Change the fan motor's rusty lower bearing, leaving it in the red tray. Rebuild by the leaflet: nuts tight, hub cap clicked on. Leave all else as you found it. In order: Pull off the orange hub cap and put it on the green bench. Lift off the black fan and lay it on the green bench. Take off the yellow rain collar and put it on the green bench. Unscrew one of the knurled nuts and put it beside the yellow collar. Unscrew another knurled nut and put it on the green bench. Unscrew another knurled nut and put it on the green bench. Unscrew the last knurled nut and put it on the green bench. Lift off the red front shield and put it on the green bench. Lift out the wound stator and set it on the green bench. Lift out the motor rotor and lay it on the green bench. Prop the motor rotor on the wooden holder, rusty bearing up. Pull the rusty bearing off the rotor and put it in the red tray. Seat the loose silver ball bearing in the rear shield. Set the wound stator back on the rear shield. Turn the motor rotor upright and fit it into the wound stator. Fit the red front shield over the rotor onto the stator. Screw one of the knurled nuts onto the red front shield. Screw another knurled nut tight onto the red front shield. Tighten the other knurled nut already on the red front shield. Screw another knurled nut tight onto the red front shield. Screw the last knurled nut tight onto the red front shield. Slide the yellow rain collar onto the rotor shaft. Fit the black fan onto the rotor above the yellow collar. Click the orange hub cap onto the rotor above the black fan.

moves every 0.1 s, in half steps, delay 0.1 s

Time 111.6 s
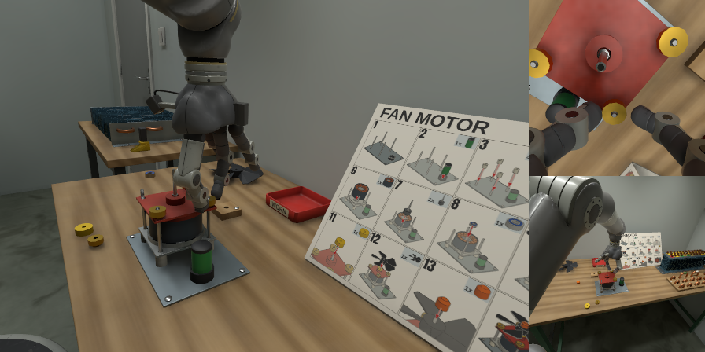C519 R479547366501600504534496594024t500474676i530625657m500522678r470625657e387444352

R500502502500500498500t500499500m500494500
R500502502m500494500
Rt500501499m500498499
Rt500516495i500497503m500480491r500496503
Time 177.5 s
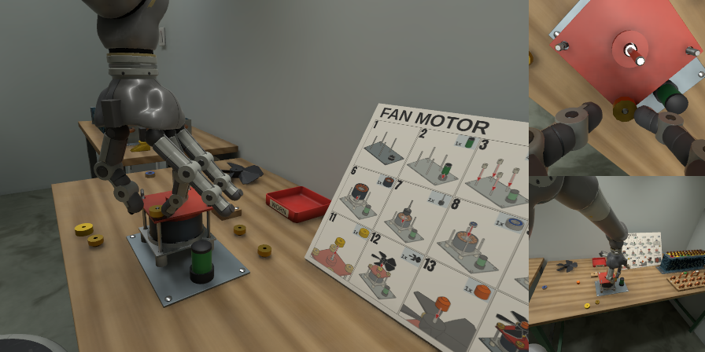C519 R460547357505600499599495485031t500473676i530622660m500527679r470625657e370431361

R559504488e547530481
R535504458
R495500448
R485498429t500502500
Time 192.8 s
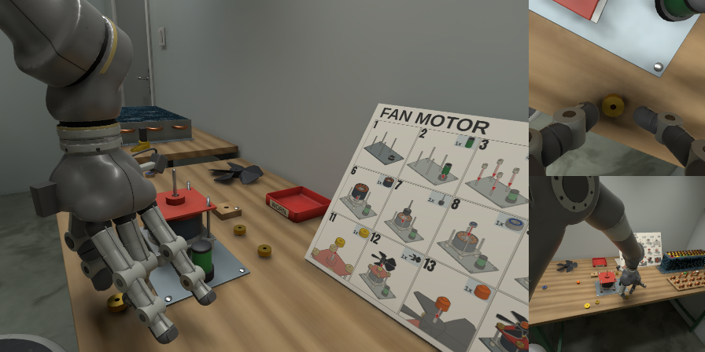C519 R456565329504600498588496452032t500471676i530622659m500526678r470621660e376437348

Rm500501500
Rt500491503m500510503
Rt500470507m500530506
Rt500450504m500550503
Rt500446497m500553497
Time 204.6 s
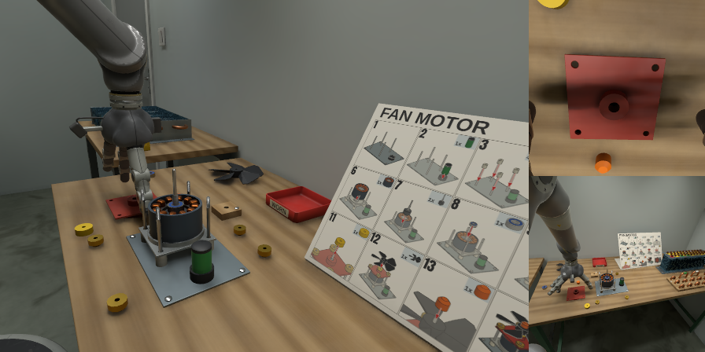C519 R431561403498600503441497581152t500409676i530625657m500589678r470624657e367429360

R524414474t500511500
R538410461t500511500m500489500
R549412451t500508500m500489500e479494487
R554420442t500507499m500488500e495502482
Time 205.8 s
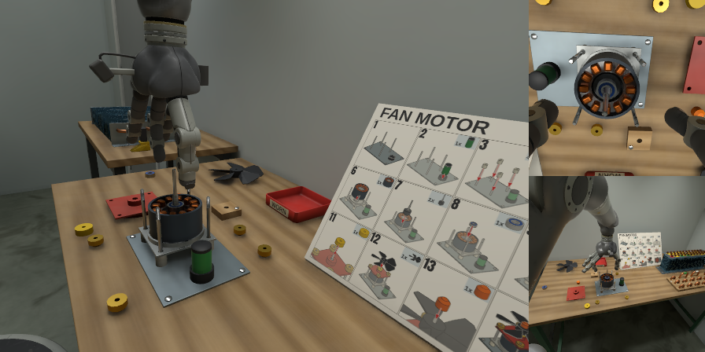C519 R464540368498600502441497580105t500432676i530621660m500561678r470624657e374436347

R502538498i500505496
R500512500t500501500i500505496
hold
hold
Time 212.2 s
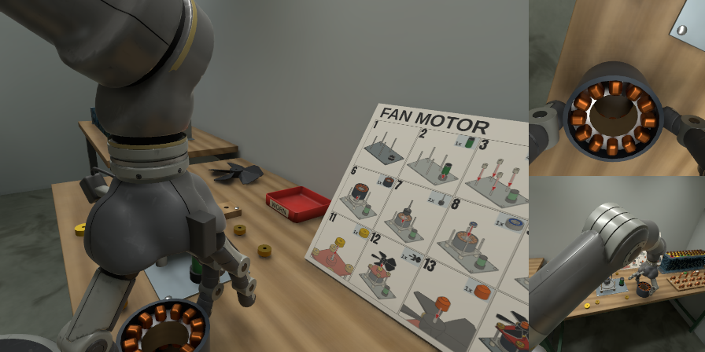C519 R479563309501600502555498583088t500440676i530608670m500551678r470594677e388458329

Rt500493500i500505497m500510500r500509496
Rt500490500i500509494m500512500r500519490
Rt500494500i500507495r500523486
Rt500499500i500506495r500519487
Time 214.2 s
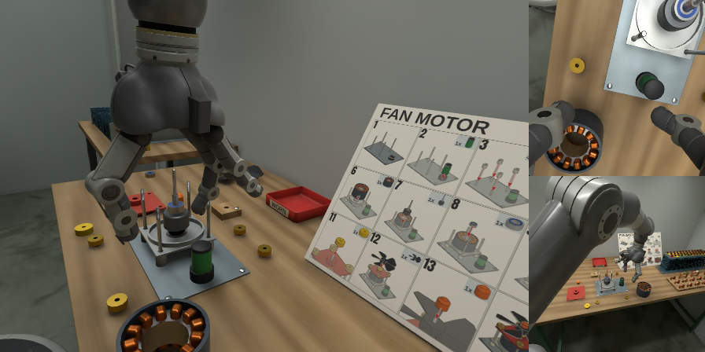C519 R471540341491599513571497570071t500448676i530623659m500542678r470620661e383445342

R475490602513518511500t500511500
R477500602513518509500t500506499i500500499m500487497r500504497
R480512588511514507500t500502500i500502498m500498500r500505495
R484524561508510505500t500506499i500502498m500492499r500504496
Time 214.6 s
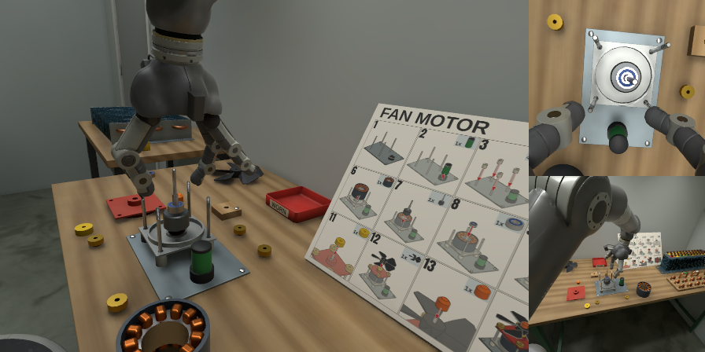C519 R466540362486596523580497560054t500457676i530621661m500534677r470622660e382442346

R492524535506506502500t500503500i500505496m500504501r500503497
R497514514t500502500
R498502502502500500500
Ri500501499
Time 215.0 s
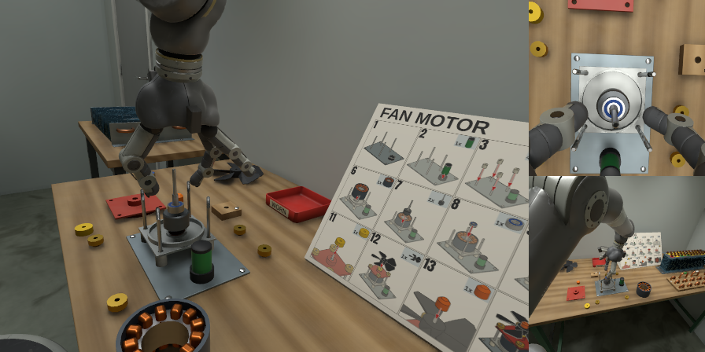C519 R465543367486596526581496558055t500459676i530625657m500537678r470625657e382442347

hold
Rm500501500
R500502500
R502520500
R502538500
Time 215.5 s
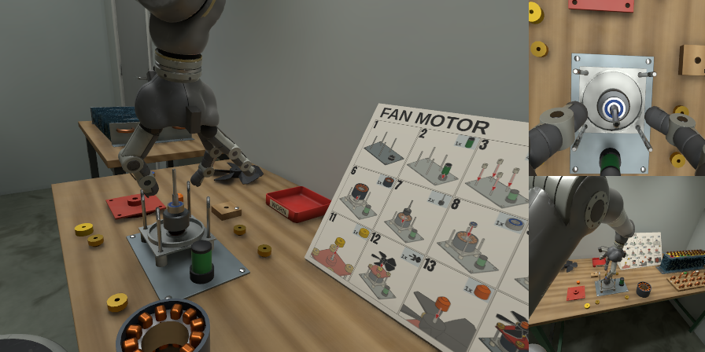C519 R465544367486596526581496558056t500459676i530625657m500538678r470625657e383443346

R502548498
R502548498
R500546500
R500540500
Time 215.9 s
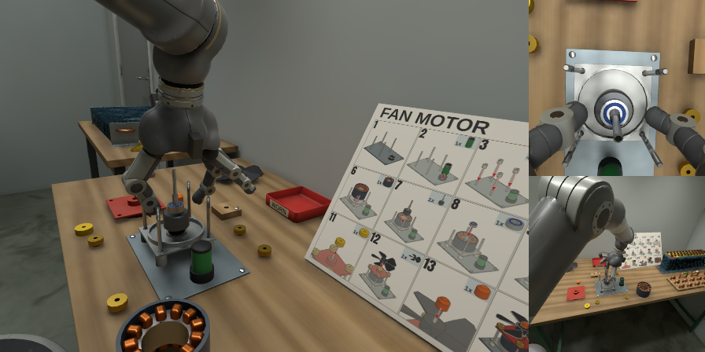C519 R465556367486595526581496558056t500459676i530625657m500538678r470625657e387447345

R500524500
hold
hold
hold
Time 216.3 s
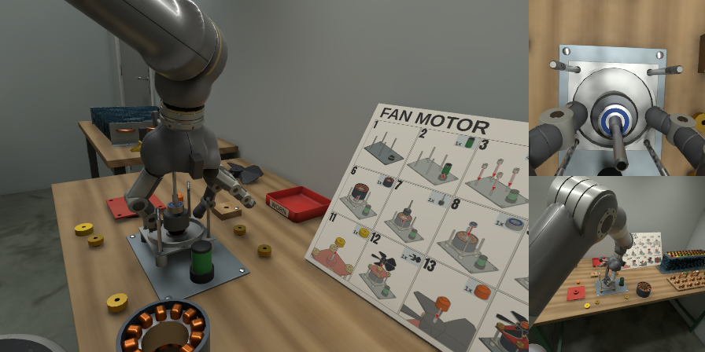C519 R466559367486595526581496558056t500459676i530625657m500538678r470625657e387448345

Rt500505500m500495500
hold
hold
Rt500505500m500495500
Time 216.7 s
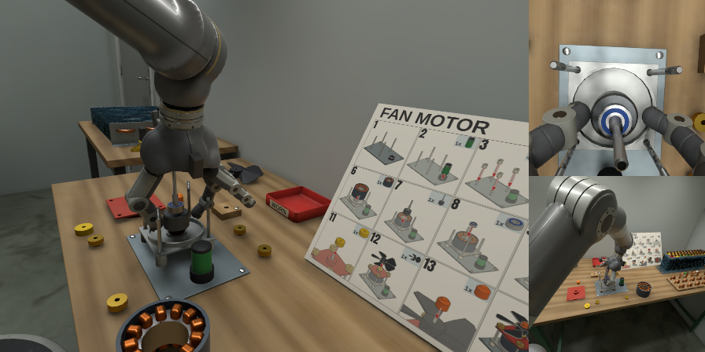C519 R466559367486596526581496558047t500463676i530625657m500534678r470625657e387448345

Rt500505500m500496500
Rt500499500m500496500
Rm500496500
Rm500496500
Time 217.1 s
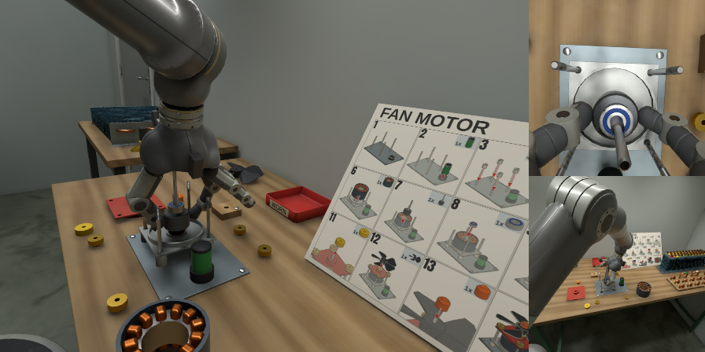C519 R466559367486596526581496558043t500463676i530625657m500529678r470625657e387448345

Rm500496500
Rt500507498i500499501m500490497r500499501
Rt500523494i500495504m500469488r500494505
Rt500535487i500493506m500452474r500493506
Rt500538484i500493506m500449469r500492506
Rt500538484i500492506m500447469r500492506
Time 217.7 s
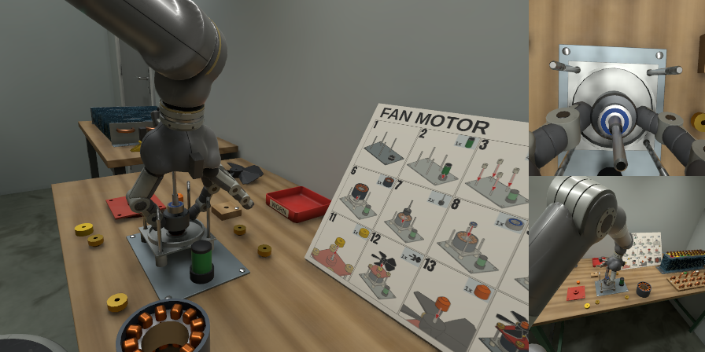C519 R465559367486596526581496558037t500466675i530620661m500526677r470619661e387448345

Ri500492506r500492506
Ri500492506r500492505
Ri500492505r500492505
Ri500492505r500492505
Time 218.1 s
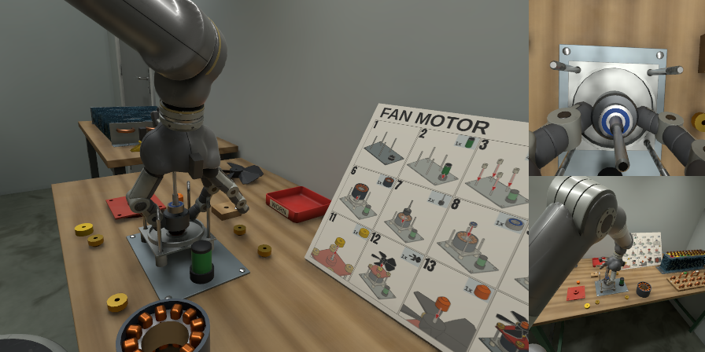C519 R465559367486596526581496558036t500467675i530611668m500526677r470610668e387448345

Rr500492505
R500496500i500494504r500492505
Ri500494503r500492504
hold
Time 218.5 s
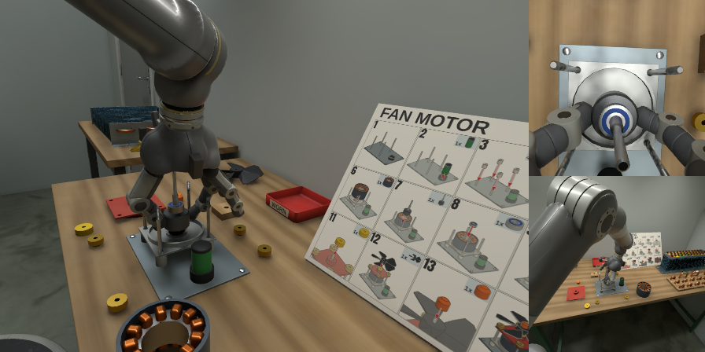C519 R466559367486596526581496558036t500467675i530602674m500526677r470599674e387448345

Ri500499500r500496502
Ri500498501r500497501
R500494500i500497501
R500484500
R500470500
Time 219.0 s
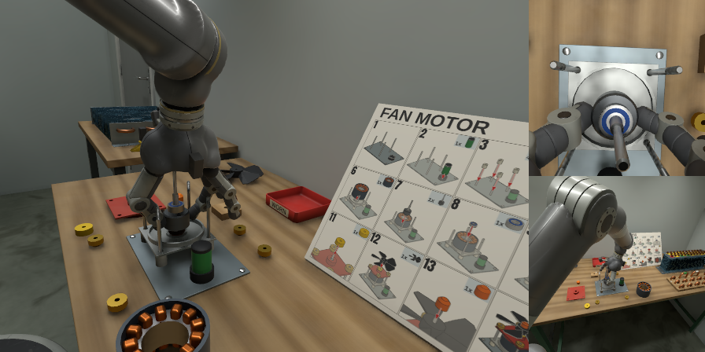C519 R466558367486596526581496558036t500467675i530597675m500526677r470594676e387447345

R500458500i500498501
R500446498
R500438498
R504438502e488488503
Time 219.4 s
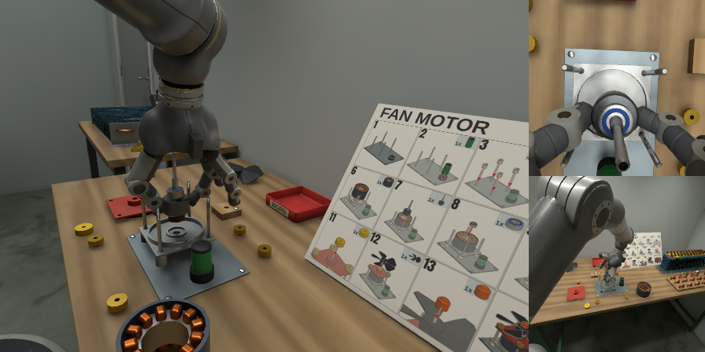C519 R466548367486596526581496558036t500467675i530595676m500526677r470594676e384443347

R527448512
R549458521
R550470525
R535478520
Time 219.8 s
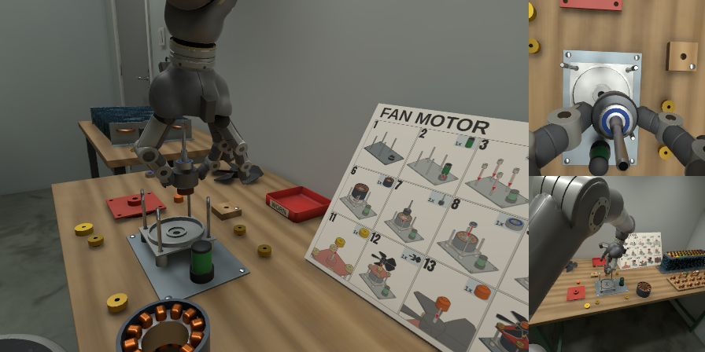C519 R474537371486596526581496558036t500467675i530595676m500526677r470594676e388446349

R519486509
hold
hold
hold
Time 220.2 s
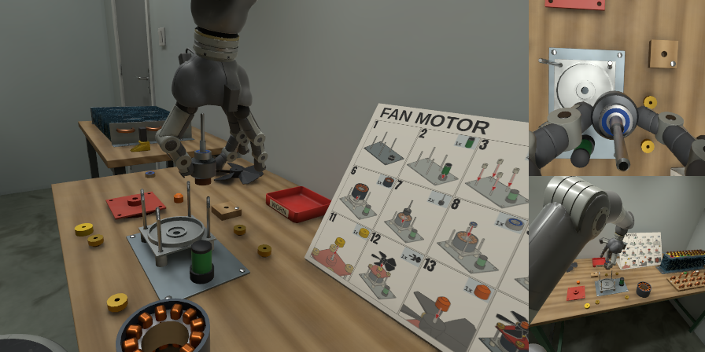C519 R476536372486596526581496558036t500467675i530595676m500526677r470594676e390448350

R497488520491500493500
R495484542479502483500
R488496569464502472500
R487516581456502465500
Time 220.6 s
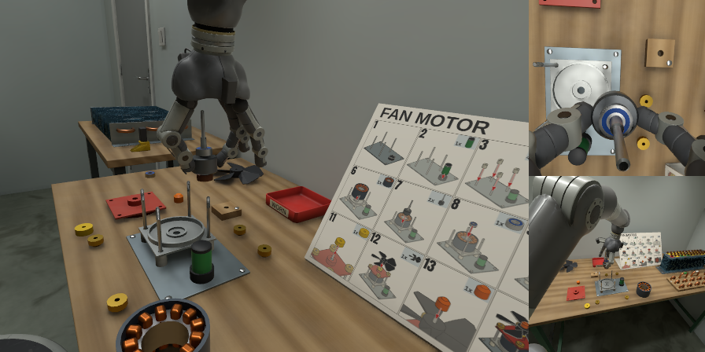C519 R476535380498599511581496558036t500467675i530595676m500526677r470594676e383440358

R489526579454500465500
R490526567456500465500
R492528561460500467500e480486569
R492530559460500469500e496500566
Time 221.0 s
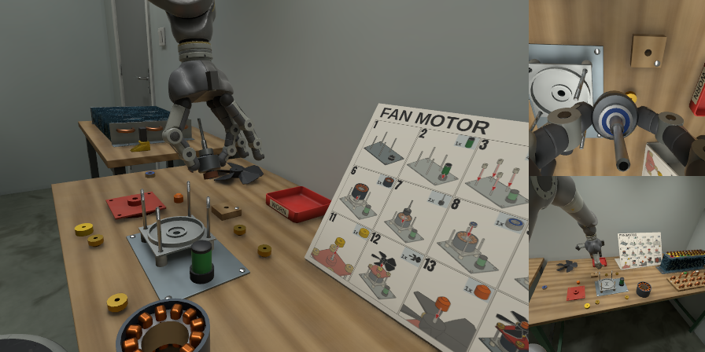C519 R474541393520596481581494559036t500467675i530595676m500526677r470594676e376433376

R492534557460500469500
R492542557460500469500
R492548557460500471500
R495548550464498474500
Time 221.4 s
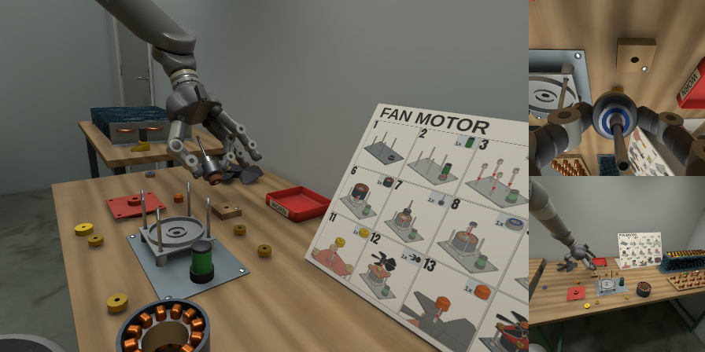C519 R473550404540579454580494560036t500467675i530595676m500526677r470594676e379438395

R496544536473498480500
R497532518483498487500
R498514506
R498500500498500498500
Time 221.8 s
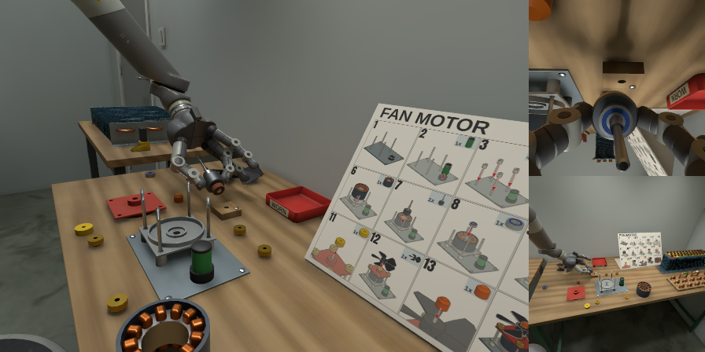C519 R473558411550564442578494562036t500467675i530595676m500526677r470594676e383445406

R498496500
hold
hold
R500510500
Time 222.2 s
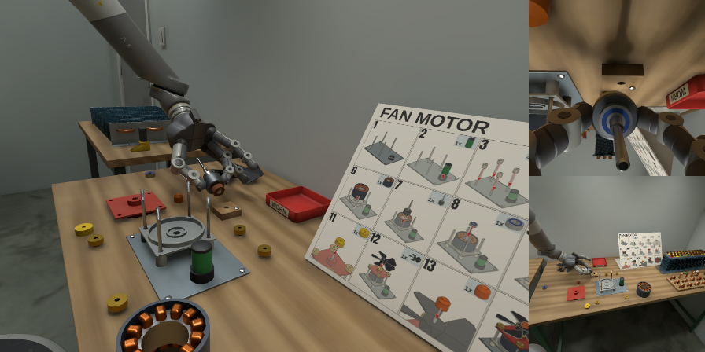C519 R473558411550564442579494562036t500467675i530595676m500526677r470594676e383445406

R498520500
R498524502
R498522502
R496516504
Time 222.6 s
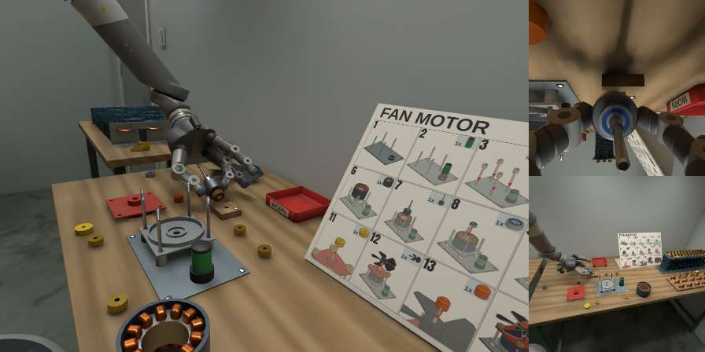C519 R473563411550564442579494562036t500467675i530595676m500526677r470594676e385447408

R494512506
R493512509
R493516509
R494518506
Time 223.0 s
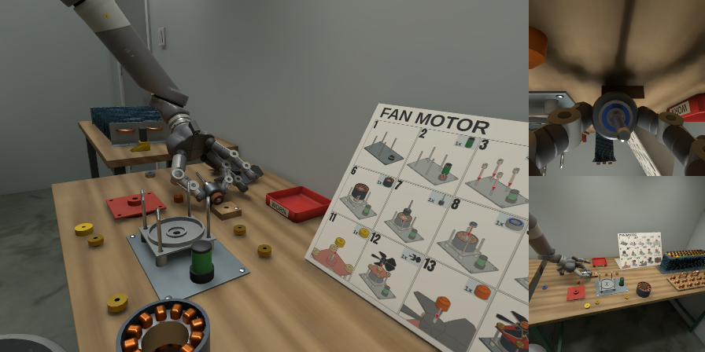C519 R472565412551564442578494562036t500467675i530595676m500526677r470594676e386449410

R496514504
R498510500
R500508498t500528490m500458480
Rt500510497m500484495
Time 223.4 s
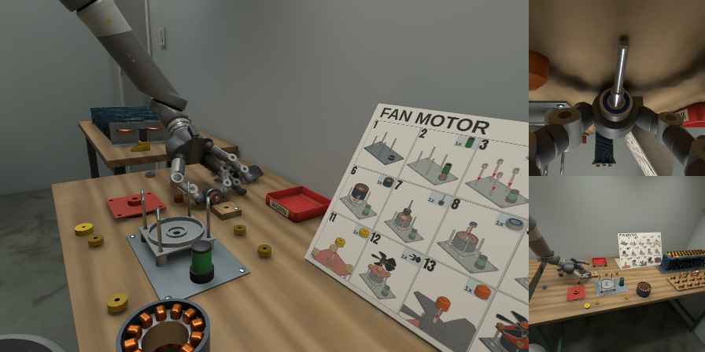C519 R471568413551563442578494562036t500467675i530595676m500526677r470594676e386450411

Rt500499500m500501500
Rt500498500m500502500
Rt500497500m500503500
Rt500496500m500503500
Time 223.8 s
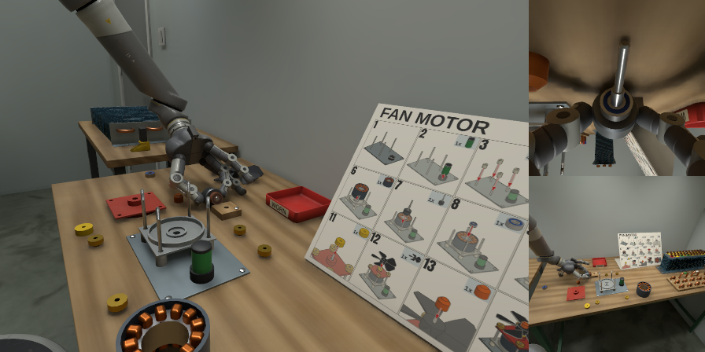C519 R471568413551564442578494562041t500465675i530595676m500529678r470594676e386450410

Rt500492500i500512493m500510500r500514493
Rt500492501i500516491r500517491
Rt500496501i500528481m500506500r500521488
Rt500500501i500523484r500518488
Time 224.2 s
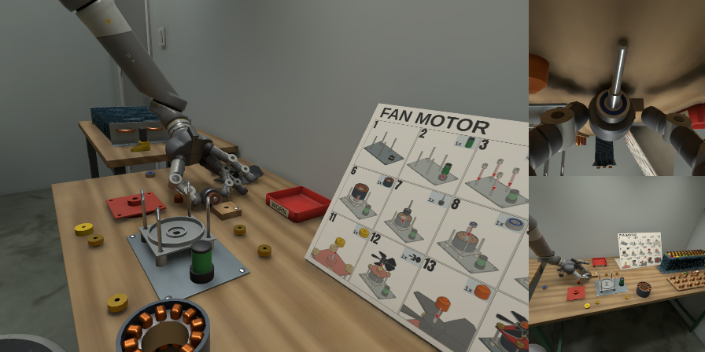C519 R471568413551564442578494562056t500458675i530607670m500538678r470607670e386450410

Ri500513490r500513490
Rr500507494
Rr500504496
Rr500505496
hold
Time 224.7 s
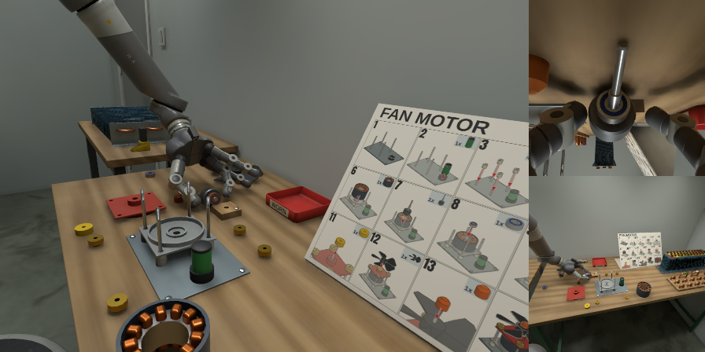C519 R471568413550564442578494562056t500459676i530624657m500538678r470621660e386450410

R500496500
R500484500r500501499
R500472498504500502500t500504500m500496500
R503474492521500513500t500505500e494466440
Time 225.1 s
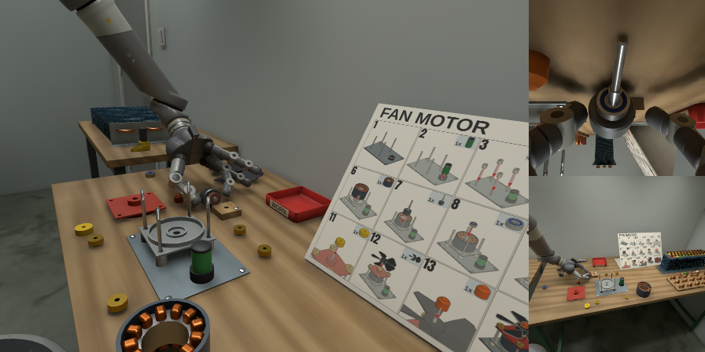C519 R471566413550564442578494562056t500459676i530624657m500538678r470625657e385448409

R509482483538500526500t500505500m500496500
R513484477544500531500t500505500m500496501
R513484481546498531500t500508498i500498502m500488498r500498502
R511484483546500529500t500503500i500501500m500498500r500500499
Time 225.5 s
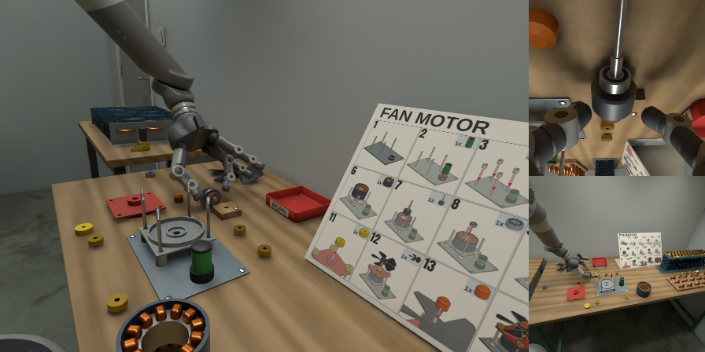C519 R472562410536585462580493560046t500464676i530624657m500533678r470625657e385441388

R513488479546500529500t500514496i500497503m500481494r500497502
R513488479546500529500t500499501i500501499m500504501r500500499
R513488481544500527500r500505496
R511490485537500522500r500508493e523528416
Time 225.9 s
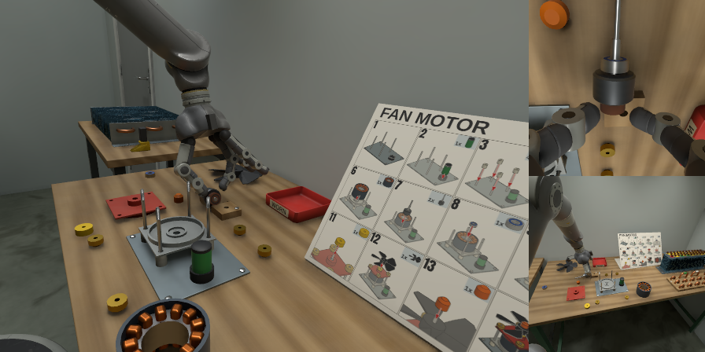C519 R475559406514599497581490557034t500470675i530622659m500527677r470619662e388442369

R505496492521500513500i500503497r500505496
Rt500498500r500503497
hold
Ri500504496
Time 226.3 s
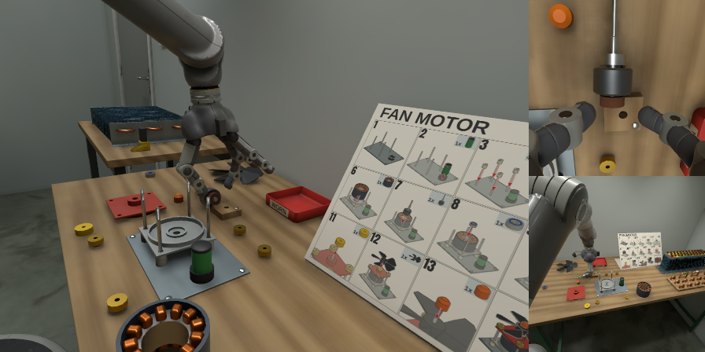C519 R475559406509599506582489557041t500467676i530622660m500531678r470624657e390445363

hold
hold
R500502500
Ri500503497
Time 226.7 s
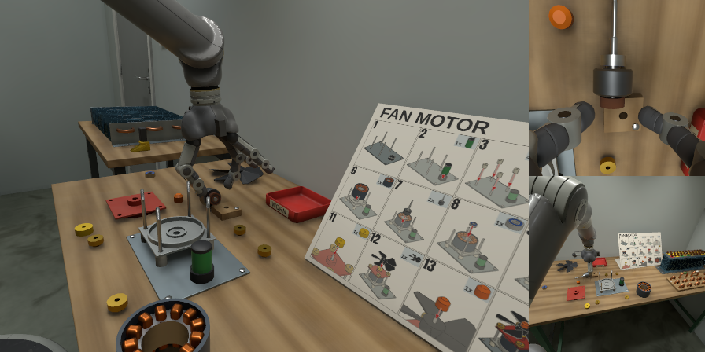C519 R475559405509599506582489556042t500466676i530622659m500531678r470625656e390445363

hold
Ri500504496
hold
Ri500503497
R500510500
R500522500
R500530500
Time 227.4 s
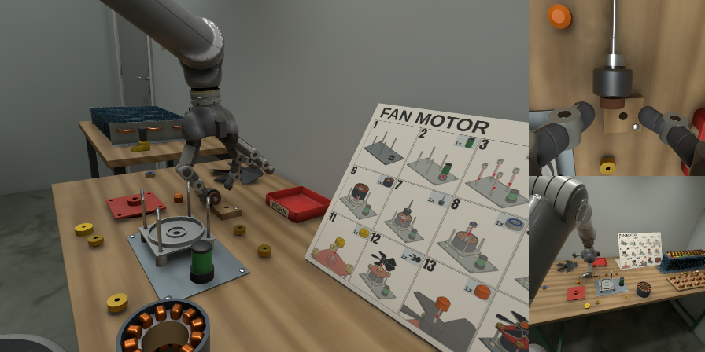C519 R475561405509599506582489556042t500466676i530621661m500531678r470625656e391446363

R498528500i500503497
R498518500
hold
Ri500503497
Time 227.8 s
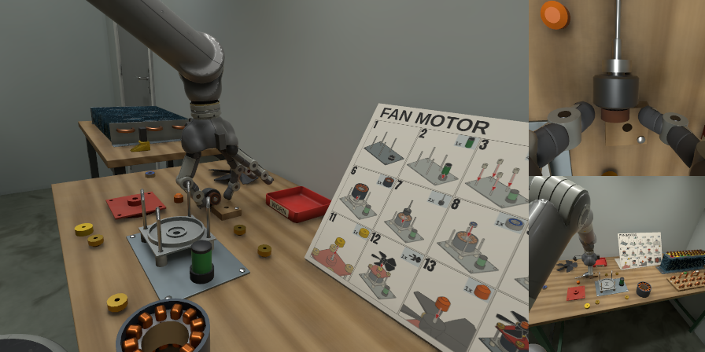C519 R475566405509599506582489556042t500466676i530619662m500531678r470625656e393447363

Rt500505500i500505495m500495500
hold
Rt500505500
Rt500505500m500495500
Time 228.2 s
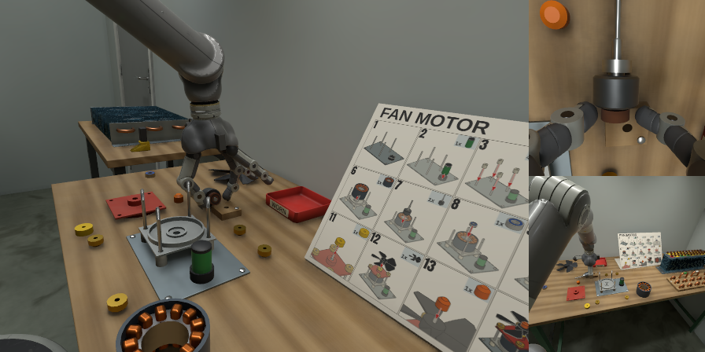C519 R475566405509599506582489556033t500471676i530619662m500527678r470625656e393447363

Rt500505500m500495500
Rt500505500m500495500
Rt500501500m500495500
Rt500499500m500495500
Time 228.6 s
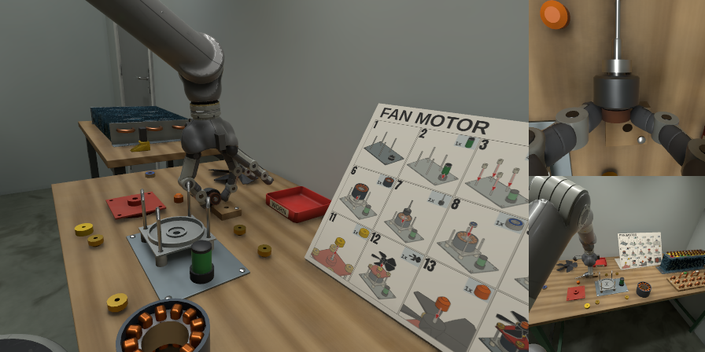C519 R475566405509599506582489556025t500474676i530619662m500523678r470625656e393447363

Rt500512496i500505496m500483494r500497503
Rt500527488i500501499m500463480r500493506
Rt500540479i500497502m500448465
Rt500536481i500492506m500452469r500492506
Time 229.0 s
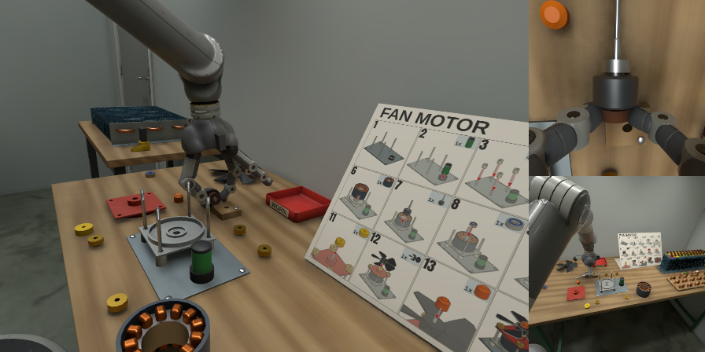C519 R475566405509599506582489556020t500476675i530617663m500519677r470620661e393447363

Rt500531485i500490507m500458476r500492506
Rt500526489i500492506m500465482r500492506
Rt500520492m500472487r500492505
Rt500518494i500501499m500474489r500492505
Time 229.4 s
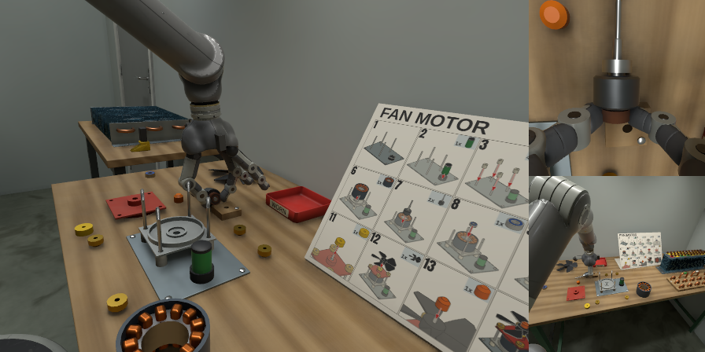C519 R475566405509599506582489556021t500476675i530604673m500520677r470609669e393447363

Rr500492505
Ri500501499r500492505
Rt500519493i500498501r500492505
hold
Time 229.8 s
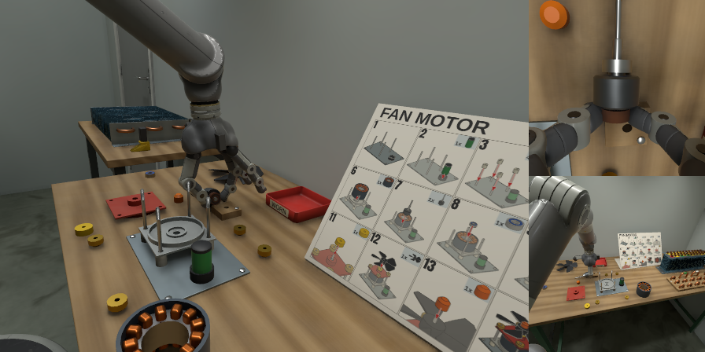C519 R475566405509599506582489556021t500476675i530605672m500520677r470601673e393447363

Ri500497502r500496502
hold
R500498500
hold
Ri500501499r500499500
hold
Rt500516494m500477490r500499500
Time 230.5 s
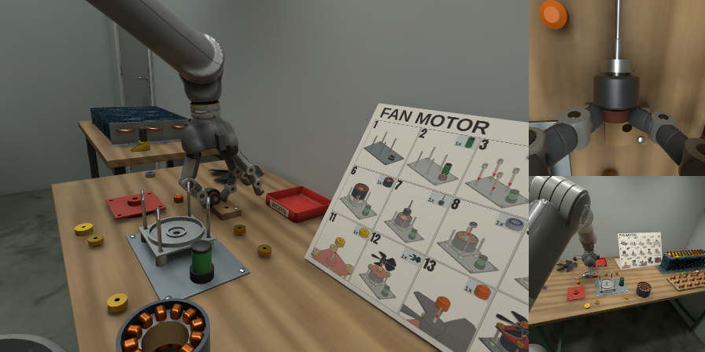C519 R475566405509599506582489556021t500476675i530603673m500520677r470596676e393447363

Rt500507498i500500501m500490497
Rt500499500m500501500r500501500
Rt500498500m500502500
Rt500497500m500502500
hold
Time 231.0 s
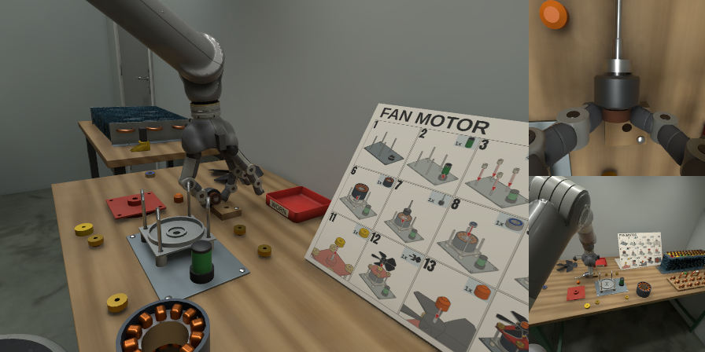C519 R475566405509599506582489556026t500474676i530603674m500523678r470597676e393447363

hold
Rt500500499
Rt500502500i500514490m500498500r500520488
Rt500504500i500522483m500495500r500528481
Rr500524483
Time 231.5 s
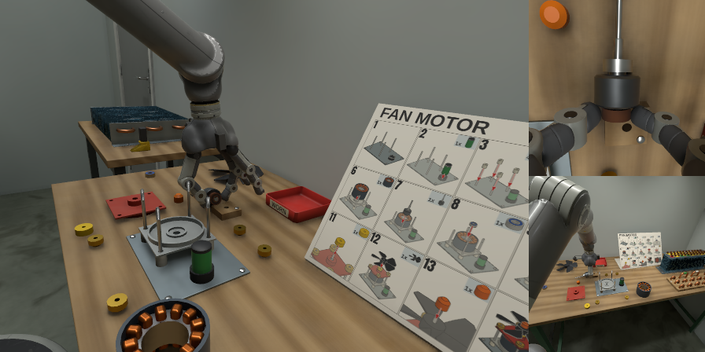C519 R475566405509599506582489556026t500474675i530612667m500523678r470613667e393447363

Rt500501501m500500499
Rt500511496i500502498m500482492r500502498
Rt500525489i500495504m500460479r500497503
Rt500538479i500493506m500445463r500492506
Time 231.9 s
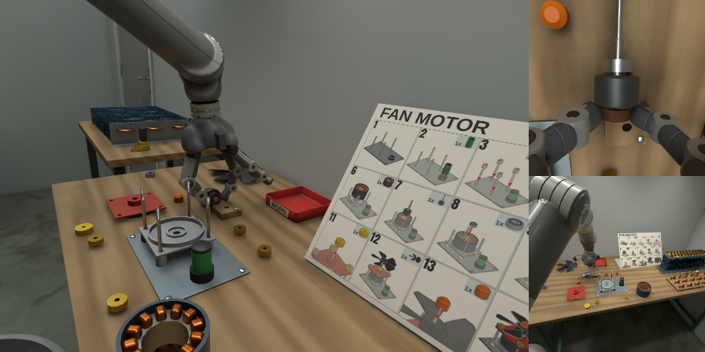C519 R475566405509599506582489556022t500475676i530623658m500520677r470623658e393447363

Ri500492506m500447464r500492506
Rt500538479i500492506r500492506
Rt500537480i500492505m500447465r500492506
Ri500492505r500492505
